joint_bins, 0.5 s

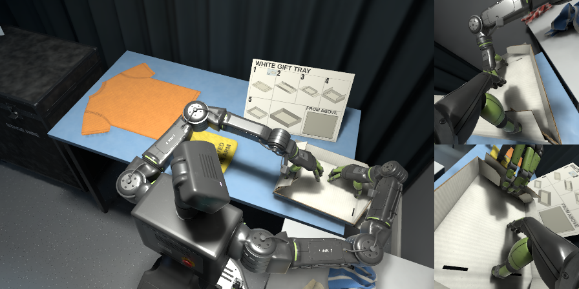R joints 76 62 -62 64 114 -91 -75, 502 -403 815, 2 2 -100, 20 98 2, 96, tips 16 -8 123, 21 106 124, 4 107 125, -12 107 122, -28 105 102. L joints 106 -7 -93 79 -90 50 -155, 415 -246 887, 4 -6 -100, -39 92 -7, 96, tips 16 10 123, 21 -106 124, 4 -106 126, -12 -107 122, -28 -104 102. Torso joints 232. Base. Camera -324 -269 1892, 56 29 -78, 48 -88 1

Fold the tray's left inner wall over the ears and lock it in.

128 128 128 128 128 128 128 255 128 128 128 128 128 128 128 128 128 128 128 128 128 128 128 127 128 126 129 126 126 129 255 128 128 128 128 128 128 128 128 128 128 128 128 128 128 128 128 128 128 128
